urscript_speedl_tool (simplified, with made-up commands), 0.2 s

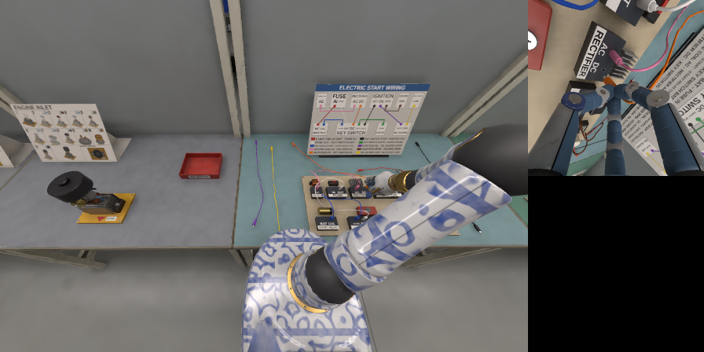R 470 655 416, 1 86 51, 0 -51 86, 0, tips 0 -9 147, 8 1 144, -7 1 144. Base. Head 0 55. Camera 770, 0 82 57, 100 0 0

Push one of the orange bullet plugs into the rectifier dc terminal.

speedl(in_tool([-0.002, -0.003, 0.003, 0.00, 0.00, 0.00]), a=5)
rq_move(255)
set_thumb([0.000, 0.000, 0.000])
set_index([0.000, 0.000, 0.000])
set_middle([0.000, 0.000, 0.000])
set_base([0.000, 0.000, 0.00])
set_head([0.00, 0.00])
